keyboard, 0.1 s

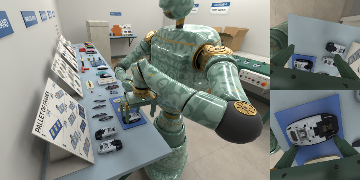R -21 554 651, 1 100 -5, -93 -1 -37, 94. L 30 383 429, 0 100 0, -94 0 -35, 103. Base. Camera 583, 1 51 86, 100 -2 0

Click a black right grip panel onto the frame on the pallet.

R> f1 x2
